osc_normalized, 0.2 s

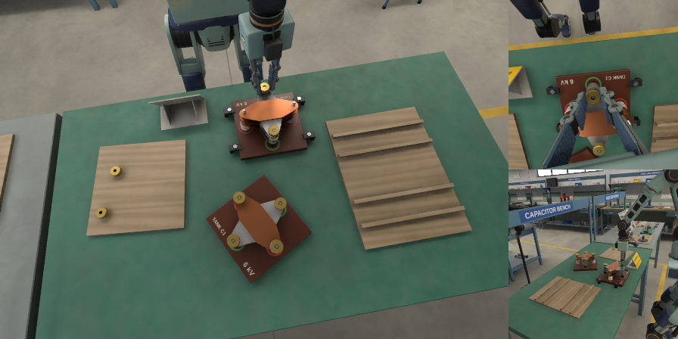R 367 115 107, 0 0 -100, -16 99 0, 26. Base. Camera 766 32 602, -33 3 -94, 17 98 -3

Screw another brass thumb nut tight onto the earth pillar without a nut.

[0.000, 0.000, 0.000, 0.001, 0.001, 0.006, 0.46, 0.000, 0.000, 0.000]
